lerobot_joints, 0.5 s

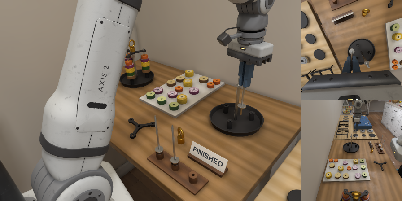R joints -7 22 96 0 63 9, 584 65 1061, -2 0 -100, 4 100 0, 5. Torso joints 500. Base. Camera 72 -319 1393, 39 76 -52, 85 -52 -11
{"j1.pos": -7.1, "j2.pos": 22.3, "j3.pos": 95.7, "j4.pos": 0.0, "j5.pos": 62.8, "j6.pos": 9.2, "grip.pos": 5, "t1.pos": 499.8, "forward.pos": 0.0, "left.pos": 0.0, "turn_left.pos": 0.0}

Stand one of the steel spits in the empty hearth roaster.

{"j1.pos": -8.0, "j2.pos": 37.2, "j3.pos": 75.2, "j4.pos": 0.1, "j5.pos": 68.1, "j6.pos": 10.1, "grip.pos": 0, "t1.pos": 499.9, "forward.pos": 0.2, "left.pos": 0.0, "turn_left.pos": 0.0}
